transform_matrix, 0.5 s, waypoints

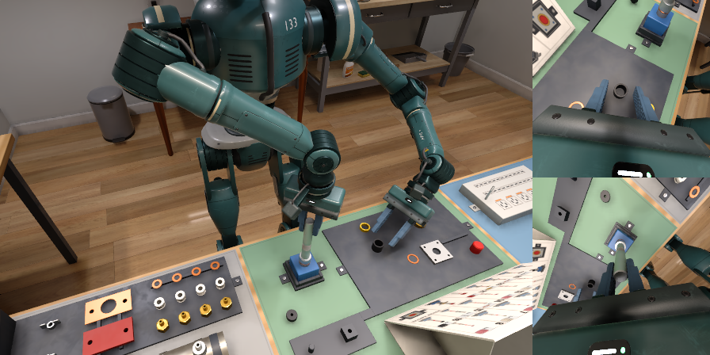R 441 -15 980, -1 0 -100, -68 -73 1, 20. L 447 209 859, 21 -68 -71, -96 -29 -1, 45. Base. Camera 829 -256 1539, -69 25 -68, 34 94 0
right matrix: 0.729 -0.685 -0.011 0.441 -0.685 -0.729 0.003 -0.015 -0.010 0.006 -1.000 0.980; gripper: 0.020
left matrix: 0.194 -0.958 0.209 0.447 -0.680 -0.285 -0.675 0.209 0.707 -0.011 -0.707 0.859; gripper: 0.045
base: 0.000 0.000 0.000

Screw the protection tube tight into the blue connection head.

right matrix: 0.729 -0.685 -0.008 0.440 -0.685 -0.729 0.005 -0.015 -0.009 0.001 -1.000 0.980; gripper: 0.036
left matrix: 0.194 -0.958 0.210 0.447 -0.680 -0.285 -0.675 0.209 0.707 -0.011 -0.707 0.859
